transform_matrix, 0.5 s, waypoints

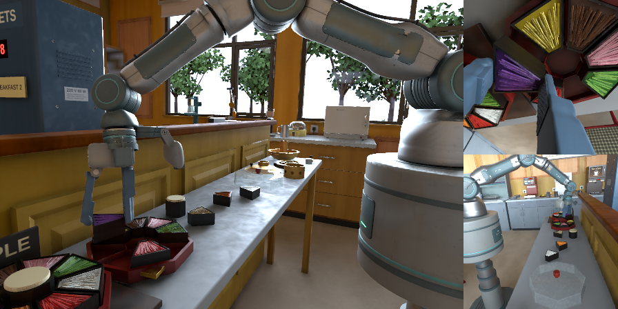R 640 299 91, -19 18 -97, -67 -74 -1, 58. Base. Camera 264 743 309, 32 -93 -15, -94 -33 3
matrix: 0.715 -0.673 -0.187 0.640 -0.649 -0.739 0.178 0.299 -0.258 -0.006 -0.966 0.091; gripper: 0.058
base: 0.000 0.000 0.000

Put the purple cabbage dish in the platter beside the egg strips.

matrix: 0.717 -0.672 -0.184 0.642 -0.648 -0.741 0.176 0.299 -0.255 -0.007 -0.967 0.090; gripper: 0.054
